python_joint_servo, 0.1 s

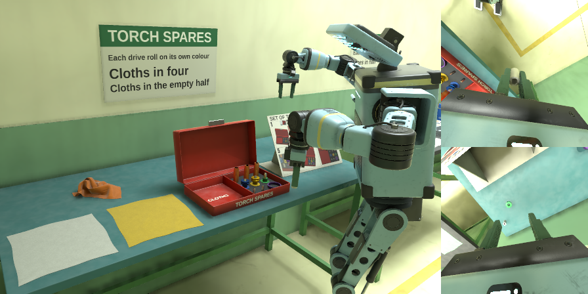R joints 142 70 -124 97 -75 95 -99, 414 -461 320, 2 0 -100, 84 54 1, 58. L joints 96 82 -90 132 -93 88 -130, 303 365 183, 1 1 -100, 0 100 1, 18. Torso joints 513. Base. Camera 290 1472 665, 23 -92 -32, -97 -25 4
right.servo_j([2.482, 1.217, -2.166, 1.686, -1.317, 1.658, -1.730])
right.gripper.move(0.058)
left.servo_j([1.669, 1.439, -1.569, 2.308, -1.618, 1.544, -2.273])
left.gripper.move(0.018)
torso.move(0.513)
base.move(0.000, 0.000, 0.000)

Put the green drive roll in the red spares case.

right.servo_j([2.441, 1.274, -2.178, 1.663, -1.369, 1.628, -1.818])
left.servo_j([1.670, 1.438, -1.568, 2.309, -1.618, 1.545, -2.272])
left.gripper.move(0.013)
